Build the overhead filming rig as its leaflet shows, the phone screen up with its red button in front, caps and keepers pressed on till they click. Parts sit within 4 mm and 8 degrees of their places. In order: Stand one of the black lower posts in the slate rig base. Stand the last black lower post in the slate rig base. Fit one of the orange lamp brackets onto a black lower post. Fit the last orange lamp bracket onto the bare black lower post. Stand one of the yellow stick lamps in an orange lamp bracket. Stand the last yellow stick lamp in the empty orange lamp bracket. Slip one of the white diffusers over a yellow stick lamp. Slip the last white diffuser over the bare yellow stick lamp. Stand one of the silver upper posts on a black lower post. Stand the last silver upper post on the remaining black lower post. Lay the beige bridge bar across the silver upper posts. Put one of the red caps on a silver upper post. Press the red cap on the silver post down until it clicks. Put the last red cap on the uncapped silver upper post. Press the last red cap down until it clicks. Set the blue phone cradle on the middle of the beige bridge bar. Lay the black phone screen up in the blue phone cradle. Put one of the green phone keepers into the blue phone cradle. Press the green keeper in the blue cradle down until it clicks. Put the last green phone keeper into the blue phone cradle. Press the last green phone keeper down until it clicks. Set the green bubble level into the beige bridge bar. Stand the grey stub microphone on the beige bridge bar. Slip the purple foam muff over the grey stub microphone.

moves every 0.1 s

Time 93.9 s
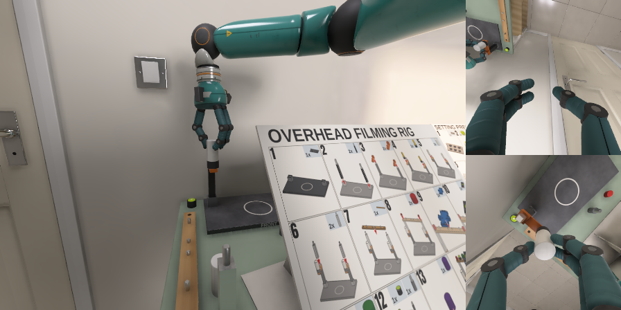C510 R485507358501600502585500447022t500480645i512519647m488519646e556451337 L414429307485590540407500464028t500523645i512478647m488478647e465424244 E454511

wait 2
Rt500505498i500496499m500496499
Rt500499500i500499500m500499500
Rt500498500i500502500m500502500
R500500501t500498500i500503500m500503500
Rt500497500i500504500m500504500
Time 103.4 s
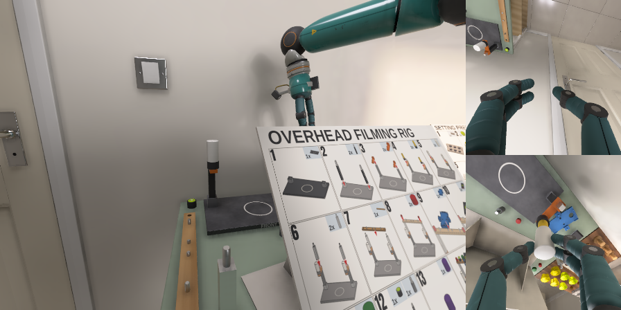C510 R551499372518598496554494584023t500480645i512519646m488520646e593445322 L414430307485590540407500464028t500523645i512478647m488478647e465425244 E454511

R500505501
R500506501
R500506500
R500505500
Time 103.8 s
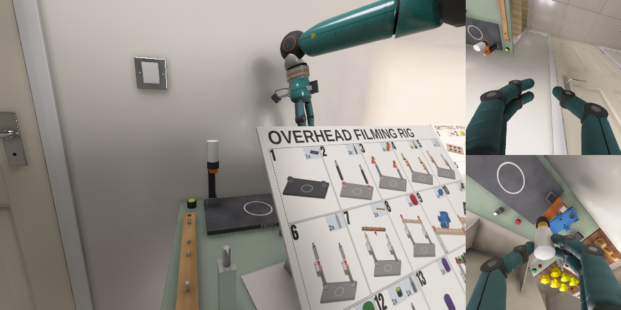C510 R551501372518598496554494584023t500480645i512519646m488520646e593445322 L414430307485590540407500464028t500523645i512478647m488478647e465425244 E454511

R500505500
R500505500
R500505500
R500505500
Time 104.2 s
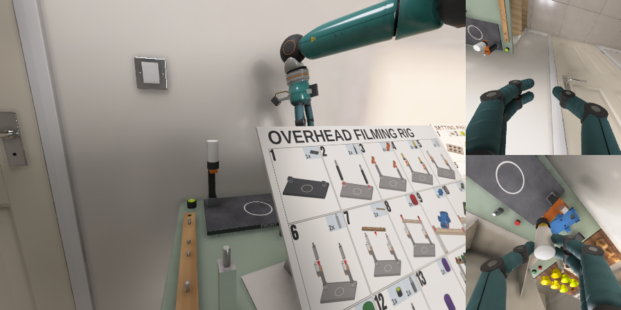C510 R551503372518598496554494584023t500480645i512519646m488520646e593445322 L414430307485590540407500464028t500523645i512478647m488478647e465425244 E454511

R500506500
R500506500
R500505500
R500505500
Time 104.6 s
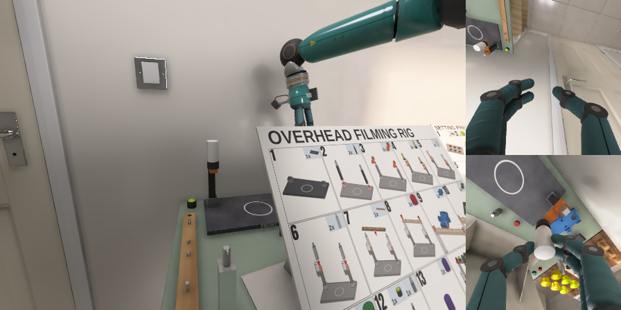C510 R551506372518598496554494584023t500480645i512519646m488520646e593446322 L414430307485590540407500464028t500523645i512478647m488478647e465425244 E454511

R500505500m500494499
R500505501
R500505501
R500503500
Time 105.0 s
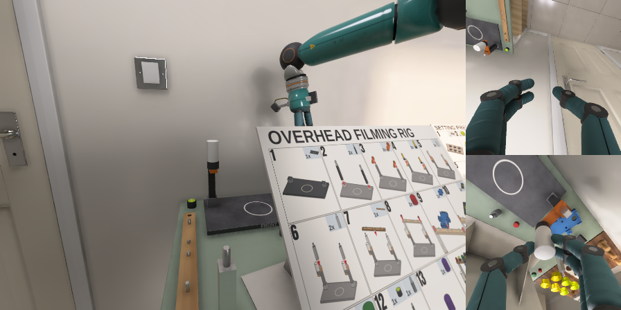C510 R551508373518598496554494584023t500480645i512520646m488520646e593446323 L414430307485590540407500464028t500523645i512478647m488478647e465425244 E454511

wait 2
Rt500507498i500493498m500495499
Rt500502499i500498499m500498499
Rt500499500i500501500m500501500
Rt500498500i500502500m500502500
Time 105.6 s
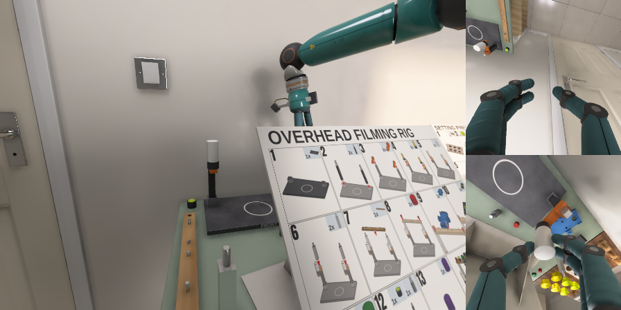C510 R551508372518598496554494584025t500478645i512521646m488521646e593446323 L414430307485590540407500464028t500523645i512478647m488478647e465425244 E454511

Rt500497500i500503500m500504500
R500500500t500496500i500504500m500505500
Rt500494500i500506500m500506500
hold
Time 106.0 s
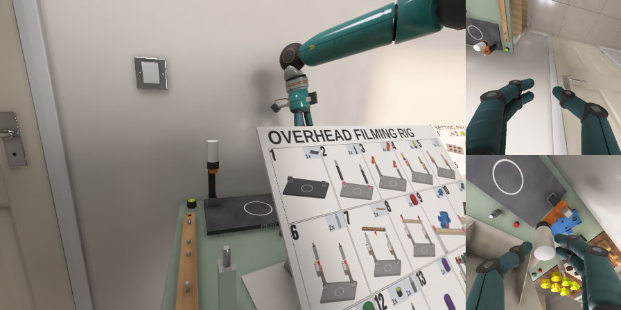C510 R551508372518598496554494584036t500473645i512526647m488526646e593446323 L414430307485590540407500464028t500523645i512478647m488478647e465425244 E454511

hold
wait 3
R500499500
hold
R500497500
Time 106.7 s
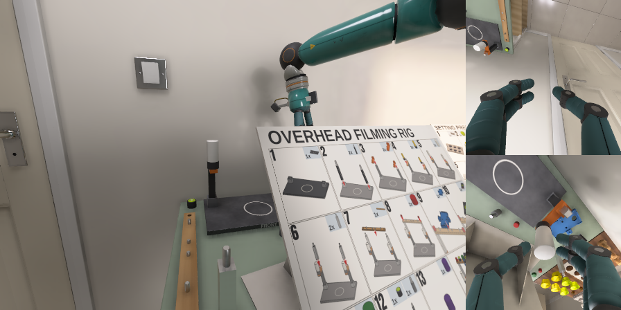C510 R551507372518598496554494584039t500471645i512528647m488528646e593446323 L414430307485590540407500464028t500523645i512478647m488478647e465425244 E454511

R500487500
R499476499500501500500
R493470493502507504500
R485469486503515507500
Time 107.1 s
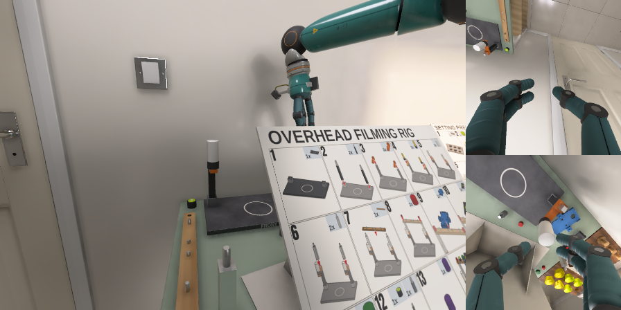C510 R549497370514599497560494580039t500471645i512528647m488528646e594445321 L414430307485590540407500464028t500523645i512478647m488478647e465425244 E454511

R475470479504521509500
R464474474505523510500
R454483473505520509500
R447495474503517507500
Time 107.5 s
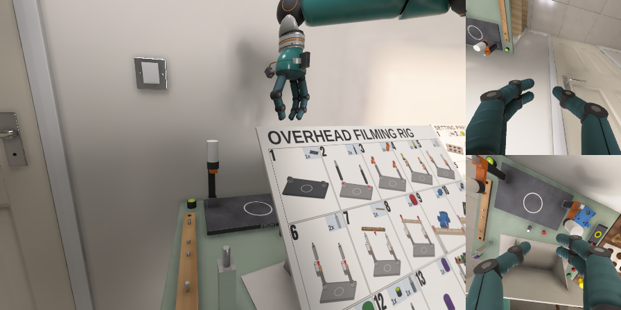C510 R532488360500600501582499558039t500471645i512528647m488528646e595443320 L414430307485590540407500464028t500523645i512478647m488478647e465425244 E454511

R444508476503518507500
R447518478504520508500e483502511
R456522479505523509500
R465521481506526509500
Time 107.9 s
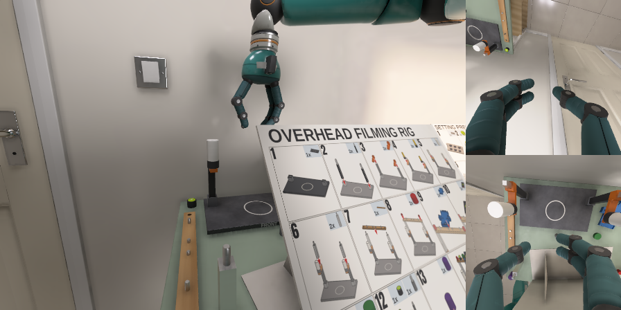C510 R511495350491599509595506530039t500471645i512528647m488528646e588444325 L414429307485590540407500464028t500523645i512478647m488478647e465425244 E454511

R472522482506527507500
R475521484506527506500
R478519485507527504500
R479518485507527501500
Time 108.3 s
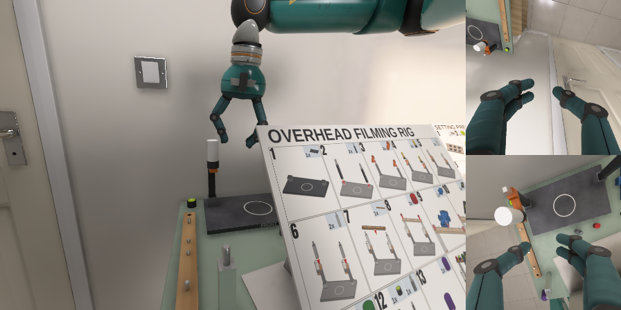C510 R500503344491597523599511491039t500471645i512528647m488528646e582446329 L414429307485590540407500464028t500523645i512478647m488478647e465425244 E454511

R480518484507527498500
R480517483507528496500
R480515482507528494500e443508515
R480514480508526490500e434507511
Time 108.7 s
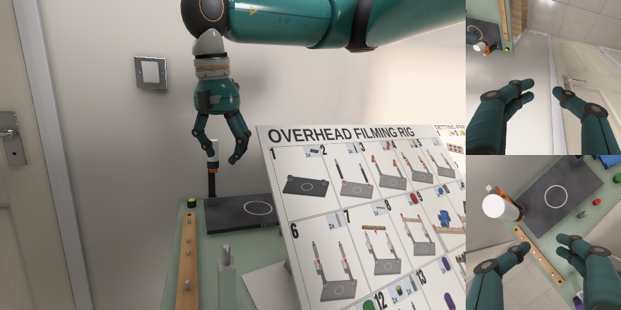C510 R492510336510594533588507453039t500471645i512528647m488528646e561450336 L414429307484590540407500464028t500523645i512478647m488478647e465424244 E454511

R480511475510525484500e420504504
R482507470513523478500e410494492
R487499463517517472500e404482476
R493493457519513468500e404476460
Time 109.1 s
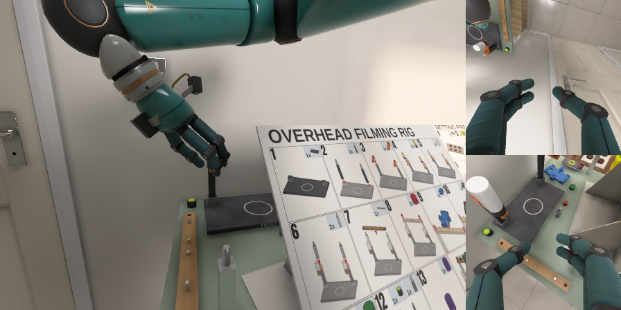C510 R486512322552574543570492429039t500471645i512528647m488528646e524447333 L414430307484590540407500464028t500523645i512478647m488478647e465424244 E454511

R501495453519514473500e419478453
R509500452518517480500e437487454
R513509457514521489500e458495465
R513516465509523497500e475497476
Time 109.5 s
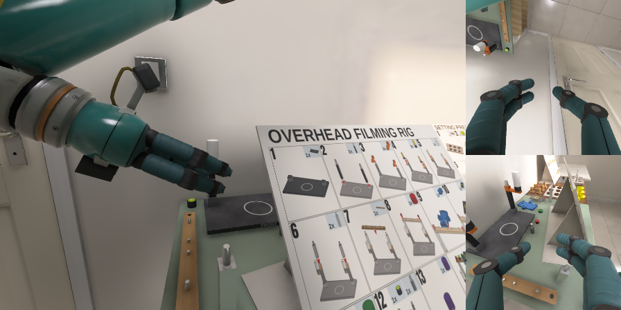C510 R491513303579547539546495411039t500471645i512528647m488528646e496441315 L414429307485590540407500464028t500523645i512478647m488478647e465425245 E454511

R512521472505522502500e488498487
R511523477502520504500e495505497
R507522485500515503500
R504519492499509502500
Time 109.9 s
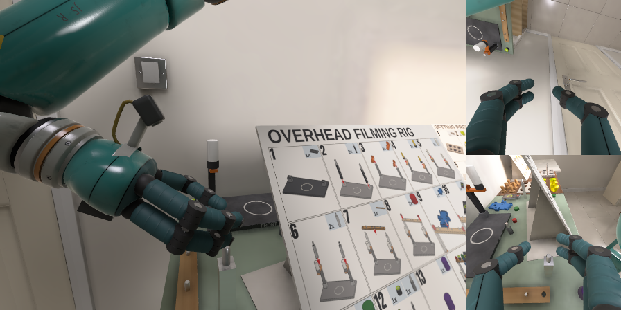C510 R494522294585549519522500402039t500471645i512528647m488528646e492443312 L414430307485590540407500464028t500523645i512478647m488478647e465425245 E454511

R502511497
hold
hold
hold
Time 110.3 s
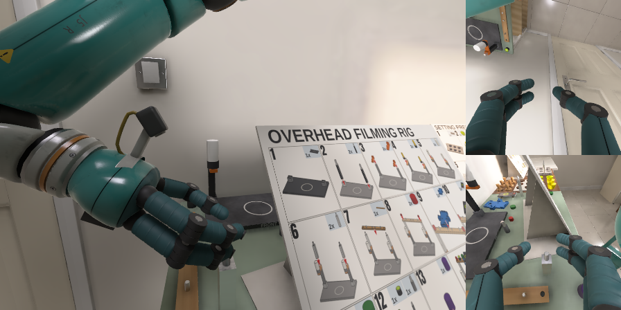C510 R495524293585550517521499402039t500471645i512528647m488528646e492445312 L414429307485590540407500464028t500523645i512478647m488478647e465425244 E454511

R499511498t500503500i500497500m500497500
R499522495500501500500t500502500i500498500m500499500
R499529496t500505499i500496499m500496499
R500530499t500501500i500499500m500499500
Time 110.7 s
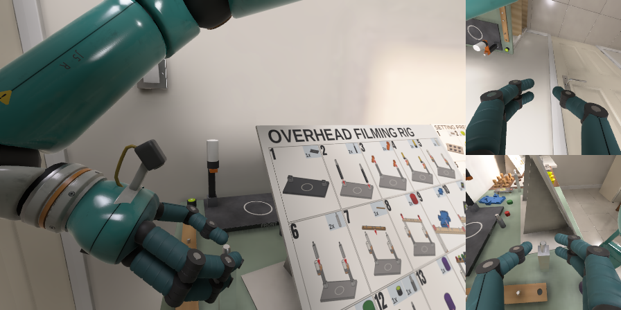C510 R494533292585550517520499402033t500475645i512525646m488525646e490451312 L414430307485590540407500464028t500523645i512478647m488478647e465425244 E454511

R500525500t500504499i500496499m500496499
R500518500t500500501i500499501m500499501
R500510500500501501500t500502500i500498500m500498500
Rt500498501i500501501m500501501
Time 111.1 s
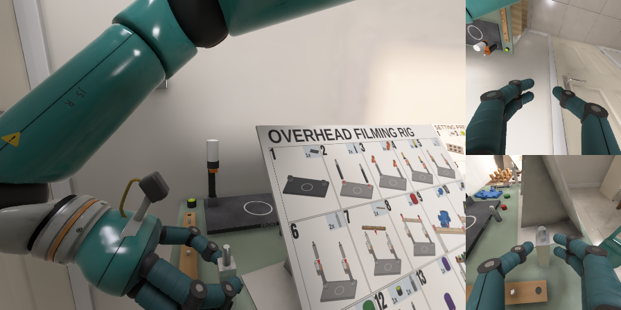C510 R495540292585550516519499402030t500476645i512523646m488524646e488457311 L414429307485590540407500464028t500523645i512478647m488478647e465425244 E454511

Rt500499500
Ri500501500
Rt500504500i500495500m500496500
Rt500508501i500492500m500492500
Rt500503499i500497499m500497499
